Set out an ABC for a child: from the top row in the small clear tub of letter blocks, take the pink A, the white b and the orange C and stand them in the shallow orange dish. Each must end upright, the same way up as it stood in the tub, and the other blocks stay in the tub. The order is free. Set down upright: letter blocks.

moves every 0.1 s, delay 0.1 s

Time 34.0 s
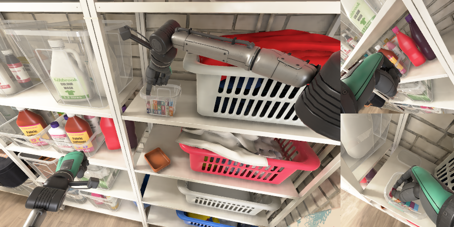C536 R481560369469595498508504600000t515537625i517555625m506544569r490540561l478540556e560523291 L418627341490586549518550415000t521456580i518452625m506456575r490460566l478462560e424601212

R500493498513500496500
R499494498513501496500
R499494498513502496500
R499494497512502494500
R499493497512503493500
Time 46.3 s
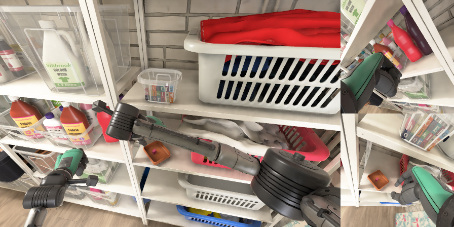C536 R481593340488598514550494586007t515531624i516562625m507544574r490541566l478539559e554566286 L418625340490586549518550415000t521456580i518452625m506456575r490460566l478462560e434604212

R499481500e495491493 L500481500e501480501
R500483500e495493492 L500483500e502480500
R500488500e495496491 L500488500e502482500
R500493500e494503491 L500493500e502489500
Re495507494 Le501497500
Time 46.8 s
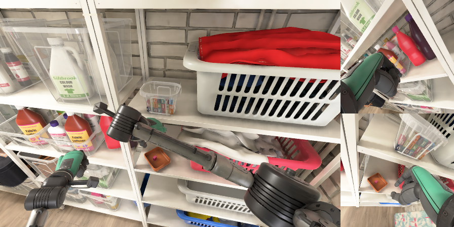C536 R481595341488598513551494586007t515531624i516562625m507544574r490541566l478539559e552573283 L418626341490586549518550415000t521456580i518452625m506456575r490460566l478462560e435605213

hold
hold
hold
hold
R498477500503496497500e504479512
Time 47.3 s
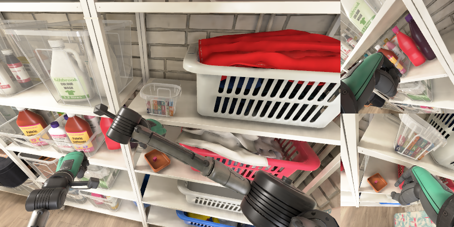C536 R481596341488598514551494586007t515531624i516562625m507544574r490541566l478539559e550576282 L418627341490586549518550415000t521456580i518452625m506456575r490460566l478462560e436605213

R497456500505493494500e508458522
R498449501506493493500e508449522
R498452501506493493500e508449517
R499455502506494494500e505449513
R499458505506495495500e506453508
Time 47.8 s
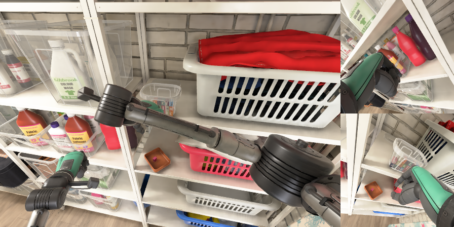C536 R480576341496597522540482590007t515531624i516562625m507544574r490541566l478539559e553556290 L418627341490586549518550415000t521456580i518452625m506456575r490460566l478462560e436605213

R501459512506495495500e503451505
R503459519506496495500e505449501
R504466525505497496500e502455498
R504473528504497497500e501463496
R505486527503497499500e503474496
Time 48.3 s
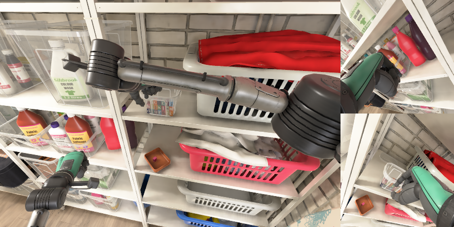C536 R481555349503594533530468590007t515531624i516562625m507544574r490541566l478539559e555529292 L418627341490586549518550415000t521456580i518452625m506456575r490460566l478462560e436605213

R506495525501497500500e503484497
R506499525e503495498
R506501525500498501500e501502500
R506504524499498502500
R507506522498498503500
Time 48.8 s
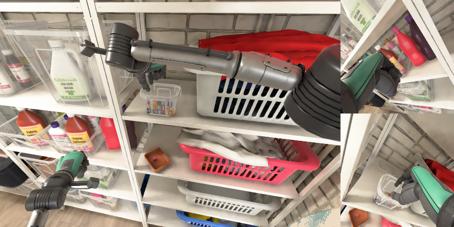C536 R483551364502594534525466591007t515531624i516562625m507544574r490541566l478539559e556522291 L418627341490586549518550415000t521456580i518452625m506456575r490460566l478462560e435605213

R504503514
hold
hold
hold
hold
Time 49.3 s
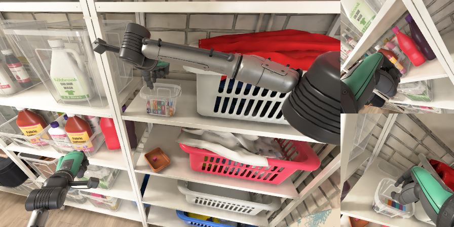C536 R485553370499595533525469592007t515531624i516562625m507544574r490541566l478539559e556524291 L418627341490586549518550415000t521456580i518452625m506456575r490460566l478462560e435605213

R502504500498494503500
R503507499496488506500
R503508499494488508500
R503508500492491508500
R502508501490494508500
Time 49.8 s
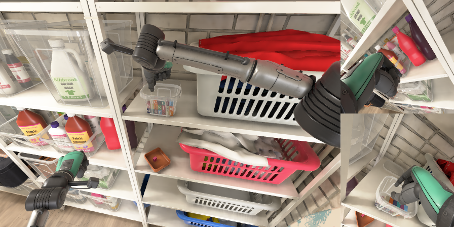C536 R485555369491595528516473595007t515531624i516562625m507544574r490541566l478539559e563527292 L418627341490586549518550415000t521456580i518452625m506456575r490460566l478462560e436605213

R500507501489497508500
R500507502487498508500
R501507502486498508500 L500500500
R501506502486498507500e495502500
R501505501487499506500
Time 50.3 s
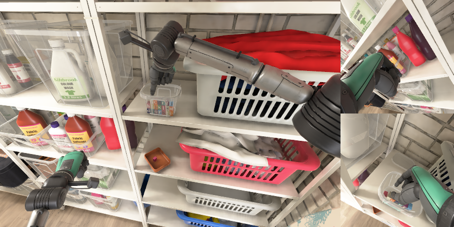C536 R486560369473596504510499600007t515531624i516562625m507544574r490541566l478539559e564532292 L418627341490586549518550415000t521456580i518452625m506456575r490460566l478462560e436605213

R501505500487499506500
R500507500486500505500e486501501
R500506500485500504500e484495499
R500504500486500504500e483490499
R500501500492500502500e490493498
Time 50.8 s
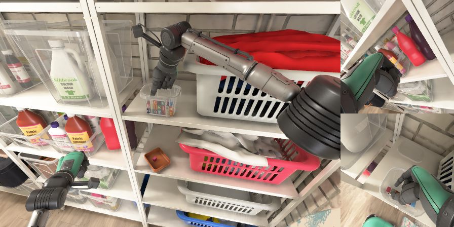C536 R485563368463590478507526596007t515531624i516562625m507544574r490541566l478539559e557532292 L418627341490586549518550415000t521456580i518452625m506456575r490460566l478462560e436605213

hold
R501499500500500500500
R501499500
hold
hold
